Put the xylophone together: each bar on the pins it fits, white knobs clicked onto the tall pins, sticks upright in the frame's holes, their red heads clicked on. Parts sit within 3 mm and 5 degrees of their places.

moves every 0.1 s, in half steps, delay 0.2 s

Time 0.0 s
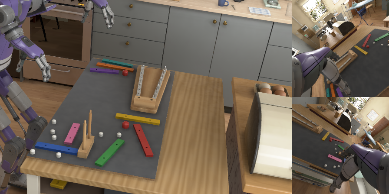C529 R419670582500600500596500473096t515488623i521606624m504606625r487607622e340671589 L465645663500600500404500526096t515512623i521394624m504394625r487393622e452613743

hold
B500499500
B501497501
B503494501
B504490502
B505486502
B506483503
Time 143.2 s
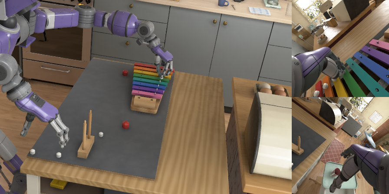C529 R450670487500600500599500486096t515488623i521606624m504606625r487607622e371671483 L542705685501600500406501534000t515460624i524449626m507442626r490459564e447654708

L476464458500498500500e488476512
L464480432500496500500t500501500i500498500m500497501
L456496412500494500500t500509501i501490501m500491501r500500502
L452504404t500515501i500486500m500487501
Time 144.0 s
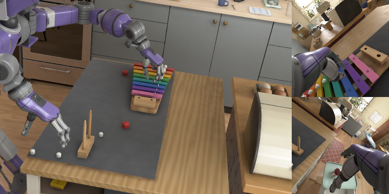C529 R450669487500600500599500486096t515488623i521606624m504606625r487607622e371670483 L525700653501600500404501528025t515473624i524433625m507433625r490459566e445651711

L452508402500496502500e528500472
L450508402498494500500e534504462
L448508402500494502500e538506456
L452504404500496500500e540502448
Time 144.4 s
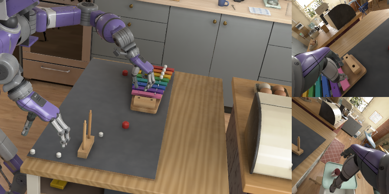C529 R450670487500600500599500486096t515488623i521606624m504606625r487607622e371671483 L516702634500600500403500525026t515474624i524433625m507433625r490459566e452651704

L452508404500496500500e542504440
L450506402498494500500e542506432
L450506402e540508426
L452506402500496500500e538508418
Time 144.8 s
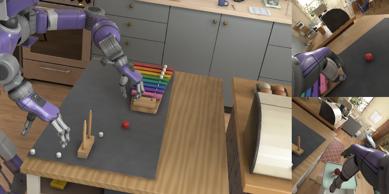C529 R450670487500600500599500486096t515488623i521606624m504606625r487607622e371670483 L505703613500600500402500521026t515474624i524433625m507433625r490459566e461652691

L450508402500494502500e536508408
L450506402500494502500e530508402
L450508402500496500500e524508400
L450512404500496500500e516510396
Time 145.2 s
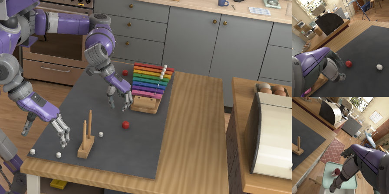C529 R450669487500600500599500486096t515488623i521606624m504606625r487607622e371670483 L493704589500600500401500517026t515474624i524433625m507433625r490459566e468653672

L454518410500496500500e508514400
L466526432500496500500e500520422
L480534462e498520456
L490522484
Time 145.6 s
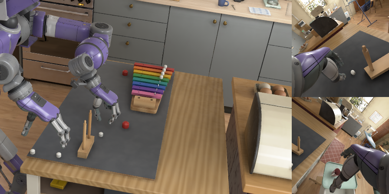C529 R450670487500600500599500486096t515488623i521606624m504606625r487607622e371670483 L485708573500600500401500514026t515474624i524433625m507433625r490459566e470656651

L498508496
hold
hold
L502516498
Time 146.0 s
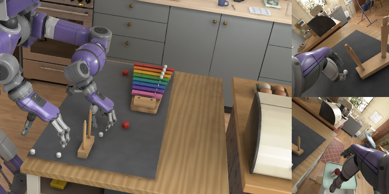C529 R450669487500600500599500486096t515488623i521606624m504606625r487607622e371671483 L484711570500600500401500513026t515474624i524433625m507433625r490459566e470658649

L502530498t500497500i500503500m500502500
L502534498t500495500i500505500m500505500
L500526500t500495500i500506500
L500514500t500496500i500506500m500505500
